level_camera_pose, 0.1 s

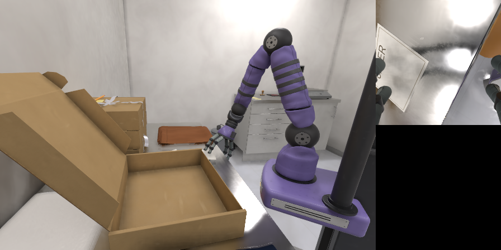R 158 405 824, -41 88 -22, 79 47 40, 117, tips 18 -66 147, 18 66 147, -18 65 147, -18 -66 147. Camera 398, 1 30 95, 100 -2 0
R540601456459588478579547540117t500500500i500500500m500500500r500500500

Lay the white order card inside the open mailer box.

R538604456459588478579547540117t500501500i500499500
